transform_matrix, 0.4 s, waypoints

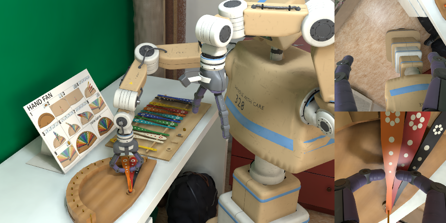R 450 -266 753, 0 0 -100, -96 27 0, 15, tips 0 -16 130, 0 16 130. L 373 168 1168, 0 0 -100, 0 -100 0, 126, tips 0 75 146, 0 -74 147. Base. Camera 887 960 1678, -39 -80 -46, -90 44 0
right matrix: -0.265 -0.964 -0.003 0.450 -0.964 0.265 0.000 -0.266 0.001 0.003 -1.000 0.753; gripper: 0.015; thumb: 0.000 -0.016 0.130; index: 0.000 0.016 0.130
left matrix: 1.000 0.000 -0.002 0.373 0.000 -1.000 0.001 0.168 -0.002 -0.001 -1.000 1.168; gripper: 0.126; thumb: 0.000 0.075 0.146; index: 0.000 -0.074 0.147
base: 0.000 0.000 0.000

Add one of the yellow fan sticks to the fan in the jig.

right matrix: -0.261 -0.965 -0.003 0.448 -0.965 0.261 0.000 -0.268 0.000 0.003 -1.000 0.760; gripper: 0.018; thumb: 0.000 -0.017 0.130; index: 0.000 0.017 0.130
left matrix: 1.000 0.000 0.000 0.373 0.000 -1.000 0.000 0.168 0.000 0.000 -1.000 1.168
